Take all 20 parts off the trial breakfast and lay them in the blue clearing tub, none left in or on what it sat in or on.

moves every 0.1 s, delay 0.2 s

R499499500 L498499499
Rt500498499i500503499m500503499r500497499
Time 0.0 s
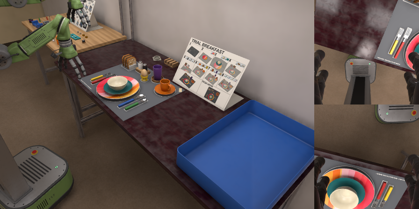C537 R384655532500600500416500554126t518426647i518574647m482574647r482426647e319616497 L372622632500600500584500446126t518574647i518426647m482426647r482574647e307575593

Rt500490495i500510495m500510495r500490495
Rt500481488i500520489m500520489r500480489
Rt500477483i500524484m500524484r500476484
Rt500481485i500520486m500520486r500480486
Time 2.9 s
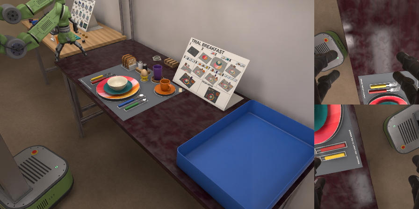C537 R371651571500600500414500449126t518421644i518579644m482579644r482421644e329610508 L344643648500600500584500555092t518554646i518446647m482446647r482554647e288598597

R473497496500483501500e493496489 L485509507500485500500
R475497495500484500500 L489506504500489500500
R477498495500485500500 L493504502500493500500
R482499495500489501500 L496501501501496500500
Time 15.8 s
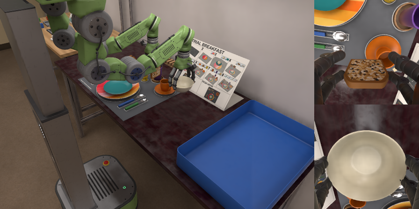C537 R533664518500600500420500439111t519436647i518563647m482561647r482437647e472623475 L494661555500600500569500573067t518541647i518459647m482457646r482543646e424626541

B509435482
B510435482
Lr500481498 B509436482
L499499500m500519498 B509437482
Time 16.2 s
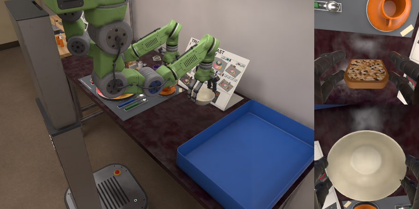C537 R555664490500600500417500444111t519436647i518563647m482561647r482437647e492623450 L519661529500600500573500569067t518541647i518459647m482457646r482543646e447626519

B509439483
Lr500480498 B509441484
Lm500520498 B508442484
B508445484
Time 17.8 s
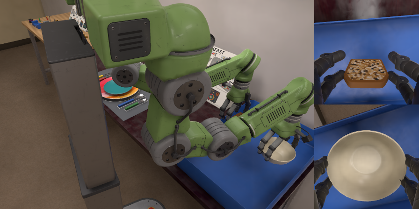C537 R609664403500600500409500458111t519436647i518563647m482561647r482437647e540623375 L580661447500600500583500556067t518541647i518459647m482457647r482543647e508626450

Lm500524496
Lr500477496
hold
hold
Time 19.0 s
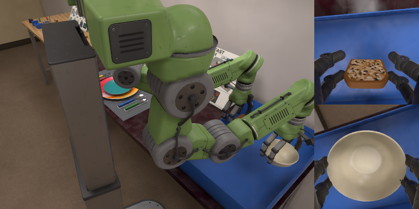C537 R610664401500600500409500458111t518436647i518563647m482561647r482437647e541623373 L581661445500600500583500556067t518541647i518459647m482457647r482543646e509626448

R501508501 L501507501500497500500
R504518501e502503501 L503516503500494500500r500474495e502509501
R504531502e501499500 L504529504500494500500e499512501
R502540501e499498500 L503540502500495499500m500527495e496517501
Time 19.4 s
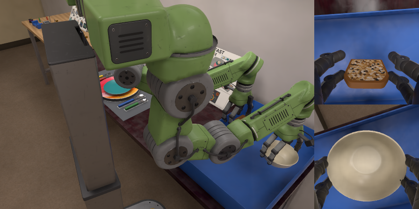C537 R611667401500600500409500458111t518436647i518563647m482561647r482437647e542624373 L582664446500600500581500558067t518541647i518459647m482457647r482543646e509628448

R500544500 L501544501500497499500r500473495
R499541500 L499542500
R498532500 L498532500
R498521500 L497521501
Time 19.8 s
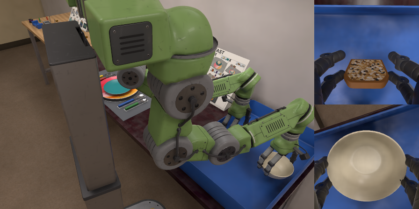C537 R612685401499600500409499458111t518436647i518563647m482561647r482437647e541625372 L583681447499600500578501563067t518541647i518459647m482457647r482543646e508634448

R499509500 L494512506m500528494r500472495
L490507511
R498499500 L487505514
L487506514
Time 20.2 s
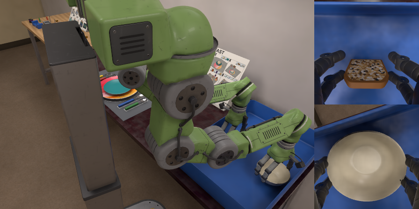C537 R613693401500600500409500458111t518436647i518563647m482561647r482437647e541628372 L582690448500600500578500563067t518541647i518459647m482457646r482543646e506638449

L487510513r500471495
L489512512
L491515510m500528495
L493515507
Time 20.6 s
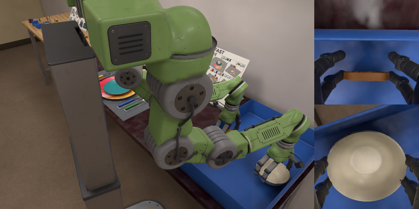C537 R612693401500600500409500458111t518436647i518563647m482561647r482437647e541629372 L577693454500600500578500563067t518541647i518459647m482458646r482543646e501640451

L495515504r500470495
L497513503m500529495
L498508501
hold
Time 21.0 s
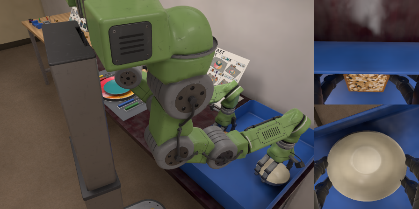C537 R612693401500600500409500458111t518436647i518563647m482561647r482437647e541629372 L575700457500600500578500563067t518541647i518459647m482458646r482543646e498642451

Lr500470495
Lr500469495
hold
Lr500469494
Lm500530495
hold
Li500501500r500469494
hold
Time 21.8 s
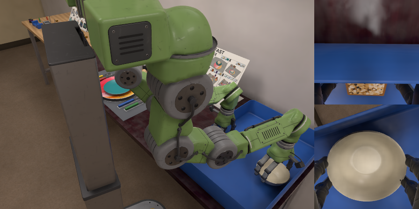C537 R612693401500600500409500458111t518436647i518563647m482561647r482437647e541629372 L575701457500600500578500563067t518541647i518458647m482457646r482542647e498643451

Lm500531494
hold
Lr500468494
hold
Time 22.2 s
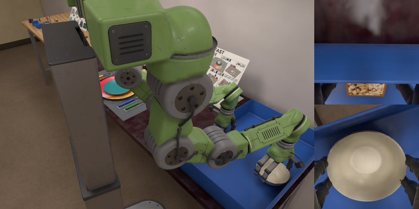C537 R612693401500600500409500458111t518436647i518563647m482561647r482437647e541629372 L575701457500600500578500563067t518541647i518458647m482457647r482542647e498643451

hold
Lr500468493
Lm500532494
Rt500510502i500484503m500484502r500518503 Lt500502500i500499500m500531494r500469494
Rt500504501i500493501m500493501r500508501 Lt500507500i500493500m500525496r500475496
Rt500499500i500501500m500500501r500499500 Lt500508500i500490500m500522497r500477497
Rm500501500 Li500489500m500521498r500479498
Rt500498500i500501500m500501500r500499500 Lt500503500i500492500m500520498r500480498
Rt500498500i500502500m500501500r500498500 Li500497500m500519498r500481498
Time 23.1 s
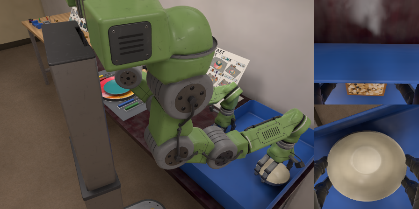C537 R612693401500600500409500458113t518435647i518564647m482562647r482436646e541629372 L575701457500600500578500563077t518547647i518454647m482457647r482543647e498643451

Rt500496500i500503500m500503500r500497500 Li500501500m500517498r500483498
Rt500492500i500510500m500511500r500490500 Li500503500m500516499r500484499
Rt500493499i500508500m500510499r500492500 Lm500515499r500485499
Rt500496499 Lm500513499r500487499
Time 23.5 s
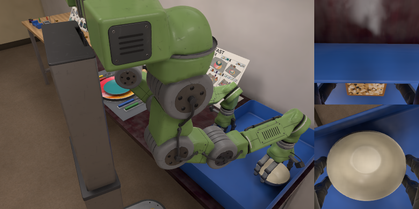C537 R612693401500600500409500458119t518432647i518567646m482565647r482433646e541629372 L575701457500600500578500563086t518550647i518447647m482457647r482543647e498643451

Lm500512499r500488499
Lm500511500r500489500
Lm500509500r500491500
Lm500508500r500492500
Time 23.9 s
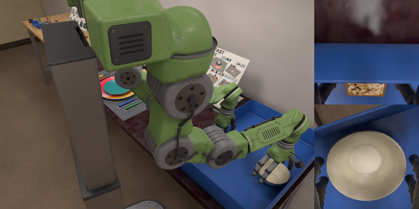C537 R612693401500600500409500458126t518425646i518575646m482574646r482425646e541629372 L575701457500600500578500563084t518550647i518450647m482457647r482543647e498643451

Lm500507500r500493500
Lm500506500r500495500
Lm500505500r500496500
Lm500504500r500497500
Lm500502500r500498500
Lm500501500r500499500
Lm500499500r500500499
Lm500499500r500501500
Lm500498500r500502500
Lm500497500r500502500
Lm500496500r500503500
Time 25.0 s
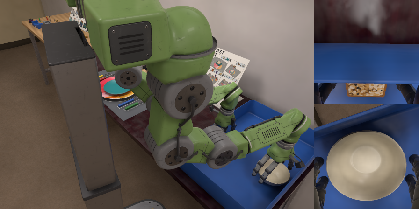C537 R612693401500600500409500458126t518425646i518575646m482575646r482425646e541629372 L575701457500600500578500563084t518550647i518450647m482456647r482545646e498643451

Lm500495500
Lm500495500r500504500
Lm500495500
Lr500503500
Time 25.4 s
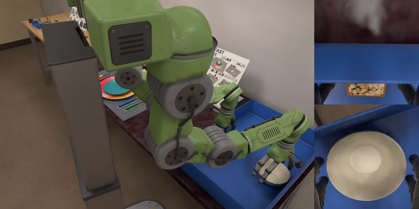C537 R612693401500600500409500458126t518425646i518575646m482575646r482425646e541629372 L575701457500600500578500563084t518550647i518450647m482453647r482547646e498643451

R499494500 L498495500r500503500
R499485500 L499487500
R499474500 L500476500m500501500r500501500
R499465500 L499466500r500499500
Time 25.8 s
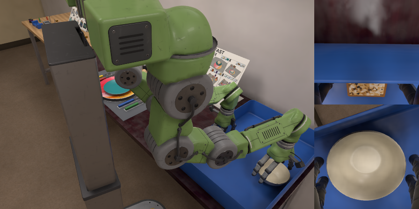C537 R612692401500600500409500458126t518425646i518575646m482575646r482425646e540628372 L574700457500600500578500563084t518550647i518450647m482449647r482550647e497642451

R499461500 L498460500
R499461500 L499457500
R499468500 L499458500
R499478500 L500462500
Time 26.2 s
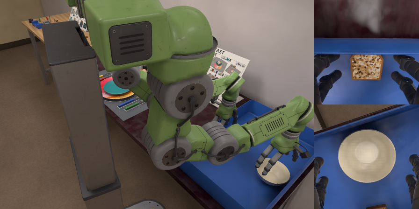C537 R612678401501600500409501458126t518425646i518575646m482575646r482425646e541623372 L575687457501600500578500563084t518550647i518450647m482449647r482551646e499640451

R499489500 L500471500
R500495500 L500480500
L499489500
Re502501501 Le500493500
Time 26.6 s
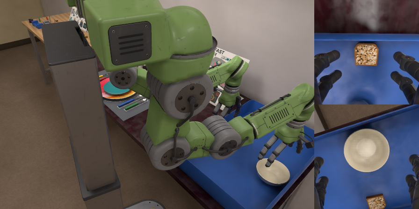C537 R612668401500600500409500458126t518425646i518575646m482575646r482425646e541619373 L575671457501600500578500563084t518550647i518450647m482450647r482550647e501633452

R498500500
hold
hold
R499499500
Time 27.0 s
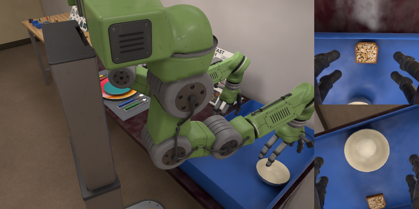C537 R612668401500600500409500458126t518425646i518575646m482575646r482425646e542619373 L575668457500600500578500563084t518550647i518450647m482450647r482550647e502630452

R498499502500501500500t500505500i500495500m500495500r500505500 L498499501500498500500t500497500i500504500m500504500r500496500
R495499507500504500500t500511500i500490500m500489500r500511500 L496499506500495500500t500491500i500510500m500509500r500490500
R491499513500508501500t500513500i500488500m500487500r500512500 L493499512499492500500t500489500i500512500m500512500r500488500
R486499520499512501500t500511500i500489500m500487500r500512500 L490499519499488501500t500491500i500512500m500512500r500488500
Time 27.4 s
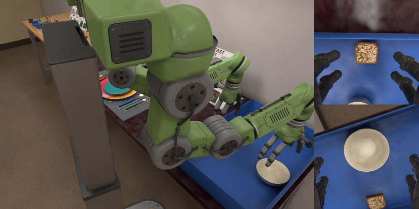C537 R612668402500600500409500459126t518426646i518574647m482574646r482426646e542619373 L575668457500600500577500564083t518549647i518450647m482450647r482550646e502630452

R482499526499515501500t500508500i500488500m500487500r500512500 L488499524499485502500t500495500i500512500m500512500r500488500
R481499529500517502500t500506500i500488500m500487500r500512500 L486500526498483502500t500492500i500512500m500512500r500488500
R481500529500517502500t500504500i500488500m500487500r500512500 L486500527498482501500t500489500i500506500m500510500r500490500
R481499529500517502500t500505500i500488500m500487500r500512500 L487499527498482501500t500489500i500505500m500505500r500495500
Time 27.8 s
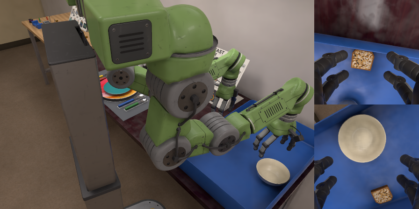C537 R607668410499600499403499475102t518441646i518559647m482557646r482441647e540617375 L571668465498600498565502576058t518538647i518464647m482464647r482536647e500630454

R481499529501517502500t500507500i500488500m500487500r500512500 L486499526498483502500t500495500i500504500m500504500r500497500
R481499528501518502500t500509500i500488500m500488500r500512500 L486500526498483501500t500498499i500505499m500504499r500496499
R481499528500518503500t500510500i500488500m500488500r500512500 L487499527499482501500t500499500i500502500m500501500r500499500
R481499529501517503500t500510500i500488500m500488500r500512500 L486499527499482501500
